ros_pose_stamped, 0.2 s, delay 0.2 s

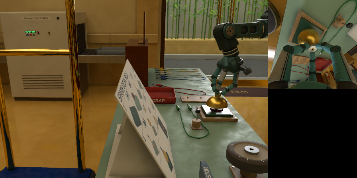R 553 -266 992, 16 -23 -96, 57 -77 28, 22, tips 0 -19 152, 17 10 151, -17 10 152. Base. Camera 1592 106 1323, -75 -59 -29, -62 78 0
pose: {position: {x: 0.5528, y: -0.2661, z: 0.9919}, orientation: {x: 0.941, y: 0.307, z: 0.043, w: 0.136}}
gripper: {position: 0.0222}
thumb: {thumb_x: 0.0000, thumb_y: -0.0190, thumb_z: 0.1517}
index: {index_x: 0.0169, index_y: 0.0098, index_z: 0.1514}
middle: {middle_x: -0.0170, middle_y: 0.0098, middle_z: 0.1520}
base: {forward: 0.0000, left: 0.0000, turn_left: 0.000}

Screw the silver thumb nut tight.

pose: {position: {x: 0.5552, y: -0.2662, z: 0.9916}, orientation: {x: 0.982, y: -0.131, z: -0.016, w: 0.139}}
gripper: {position: 0.0073}
thumb: {thumb_x: 0.0000, thumb_y: -0.0109, thumb_z: 0.1484}
index: {index_x: 0.0071, index_y: 0.0041, index_z: 0.1466}
middle: {middle_x: -0.0049, middle_y: 0.0028, middle_z: 0.1460}
base: {forward: -0.0002, left: 0.0000, turn_left: 0.000}
